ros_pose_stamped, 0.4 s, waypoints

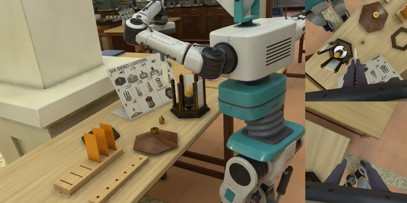R 330 -360 973, 0 0 -100, -85 -53 0, 62. L 465 102 1141, 0 1 -100, 31 95 1, 3. Base. Camera -614 1001 1502, 74 -55 -38, -63 -77 -11
right_pose: {position: {x: 0.3303, y: -0.3596, z: 0.9725}, orientation: {x: 0.875, y: -0.485, z: 0.000, w: 0.002}}
right_gripper: {position: 0.0616}
left_pose: {position: {x: 0.4649, y: 0.1023, z: 1.1413}, orientation: {x: -0.156, y: -0.988, z: -0.004, w: 0.000}}
left_gripper: {position: 0.0030}
base: {forward: 0.0000, left: 0.0000, turn_left: 0.000}

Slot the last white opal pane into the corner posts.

right_pose: {position: {x: 0.3303, y: -0.3596, z: 0.9726}, orientation: {x: 0.875, y: -0.485, z: -0.001, w: 0.002}}
left_pose: {position: {x: 0.4574, y: 0.0491, z: 1.1427}, orientation: {x: -0.157, y: -0.988, z: -0.002, w: -0.001}}
left_gripper: {position: 0.0000}
base: {forward: 0.0005, left: 0.0001, turn_left: 0.000}
